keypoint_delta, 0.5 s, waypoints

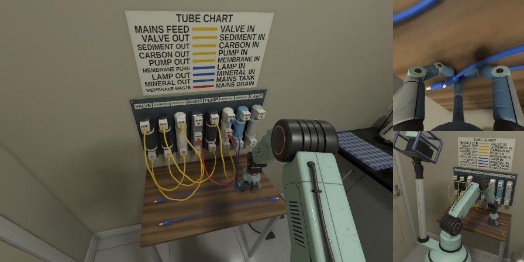R 296 745 508, 8 98 17, -77 -4 64, 20, tips 0 -18 133, 15 9 133, -16 9 133. Base. Head -8 36. Camera 1547, 0 59 81, 100 0 0

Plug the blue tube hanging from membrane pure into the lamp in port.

R500501501497500502503501496t500498500i493495500m501500500 B500500500 E500500
